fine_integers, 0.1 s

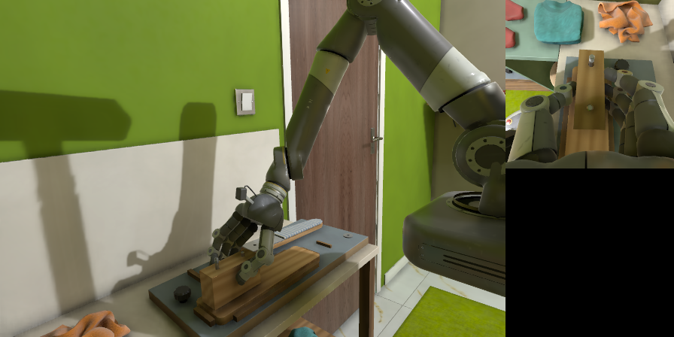R 420 356 100, -4 69 -72, 100 5 0, 38, tips 0 -31 175, 30 30 178, 0 30 178, -30 30 178. Camera -69 685 426, 76 -62 -18, -64 -77 -6
42015,35627,9953,-17155,-18152,-6968,3828,0,-3112,17515,3034,3048,17775,0,3046,17778,-3035,3043,17780

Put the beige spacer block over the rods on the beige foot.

42030,35590,9761,-17166,-18152,-6984,2364,0,-1018,16821,3034,1865,17470,0,1940,17479,-3034,1935,17476
